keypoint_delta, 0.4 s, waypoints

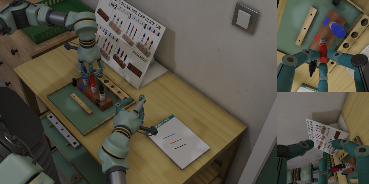R 1 856 769, 28 16 95, -52 85 2, 39, tips 0 -28 146, 24 14 146, -24 14 146. L -182 916 980, 0 100 0, -19 0 98, 19, tips 0 18 146, 14 -8 146, -16 -8 145. Base. Camera 1065, 0 72 69, 100 -1 0

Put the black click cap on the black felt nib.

R500500500503496500498504500t500500500i500500500m500500500 L468472525489500501510501498t500501500i504498501m499499501 B500500500
